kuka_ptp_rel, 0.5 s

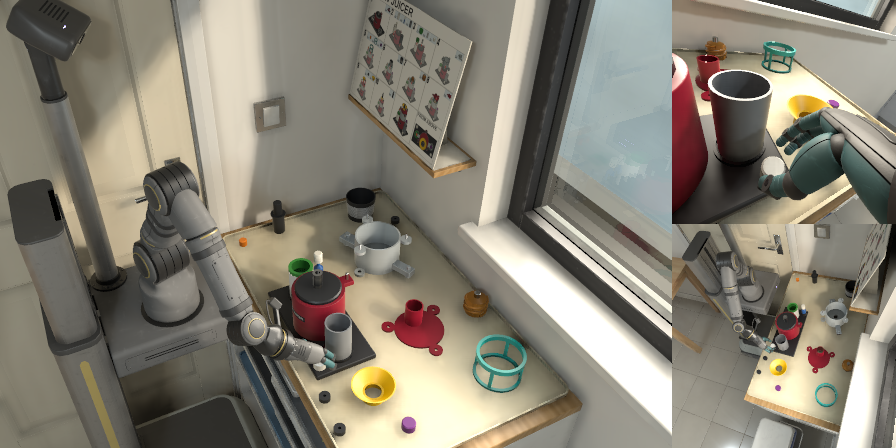R joints 72 17 -1 127 81 39 -81, 301 -314 56, 39 35 -85, 65 -76 -2, 38, tips 13 14 104, 18 65 105, 3 65 105. Torso joints 494. Base. Camera -82 -1178 1177, 35 70 -62, 90 -45 0

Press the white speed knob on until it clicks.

PTP_REL {A1 -7.79, A2 -6.94, A3 2.13, A4 3.92, A5 -4.88, A6 -19.82, A7 1.74}
GRIP(19.9)
SET_thumb({thumb_x 0.1, thumb_y 5.6, thumb_z 0.0})
SET_index({index_x 0.0, index_y -7.1, index_z 0.0})
SET_middle({middle_x 0.0, middle_y -6.9, middle_z 0.0})
